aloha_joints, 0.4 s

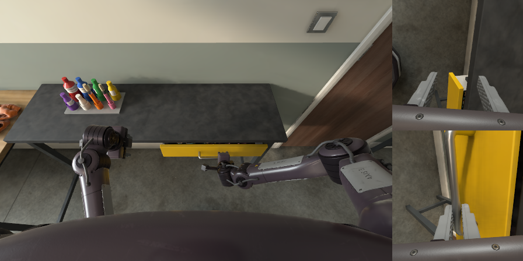R joints 51 28 -122 81 10 -52 20, 468 -123 765, 66 -1 -75, 75 1 66, 12. L joints -11 -9 18 116 -25 -84 -85, 445 276 944, 34 -1 -94, 94 0 34, 59. Torso joints 871. Base. Head 0 57. Camera 123 0 1568, 54 0 -84, 0 -100 0
[-0.184, -0.151, 0.318, 2.029, -0.438, -1.468, -1.485, 0.54, 0.894, 0.495, -2.137, 1.413, 0.174, -0.901, 0.353, 0.11, 0.871, 0.000, 0.000, 0.000, 0.000, 1.002]

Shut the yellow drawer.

[-0.189, -0.154, 0.319, 2.036, -0.440, -1.468, -1.486, 0.54, 0.893, 0.482, -2.091, 1.358, 0.131, -0.860, 0.358, 0.08, 0.871, 0.000, 0.000, 0.001, 0.001, 1.001]
